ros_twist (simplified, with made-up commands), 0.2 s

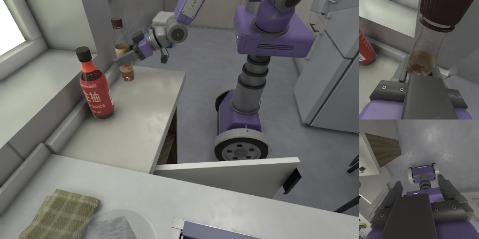R 430 11 1137, 0 0 -100, 0 -100 0, 94. L 593 432 904, 89 18 -43, 20 -98 0, 51. Camera 296 1066 1266, 9 -70 -71, -99 -13 0

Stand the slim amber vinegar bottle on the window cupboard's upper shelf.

right_twist: {linear: {x: 0.000, y: 0.000, z: 0.000}, angular: {x: 0.00, y: 0.00, z: 0.00}}
right_gripper: {position: 0.094}
left_twist: {linear: {x: -0.084, y: 0.008, z: 0.075}, angular: {x: 0.00, y: 0.00, z: 0.00}}
left_gripper: {position: 0.045}
